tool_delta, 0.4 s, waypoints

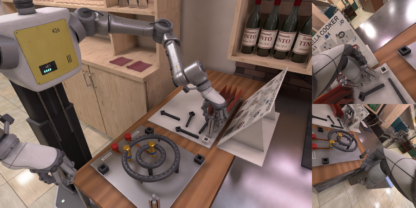R -290 455 311, 0 100 0, 100 0 3, 32, tips 15 27 134, 26 76 135, 7 75 135, -11 43 71. L 226 563 662, 0 100 0, -80 0 60, 36, tips 14 -25 134, 25 -77 135, 7 -77 136, -11 -44 71. Base. Camera 676, -3 58 82, 100 5 0

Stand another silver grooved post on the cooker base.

R500500500500500500501t500499500i500501500m500501500r500500500 L500500504500500500499t500501500r500500499 B500500500
